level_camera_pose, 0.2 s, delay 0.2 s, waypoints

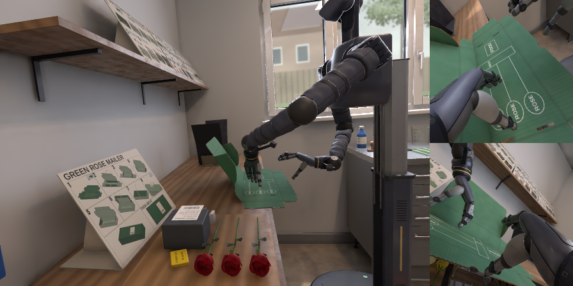R 346 320 1272, -81 54 22, -52 -84 14, 96, tips 15 -12 123, 21 105 124, 4 106 125, -12 107 122, -28 104 102. L 181 349 1165, 10 99 -11, -8 -10 -99, 90, tips 15 6 125, 21 -99 126, 4 -99 125, -13 -100 122, -28 -100 105. Base. Camera 393, -1 13 99, 100 8 0
R586580568419554522448416514096t500500500i500500500m500500500r500500500l500500500 L545587541510599489492490401090t500500500i500500500m500500500r500500500l500500500 B500500500

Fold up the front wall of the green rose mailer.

R588583563412540524461408510096r500501499 L545591541508599491495491401089 B501500500
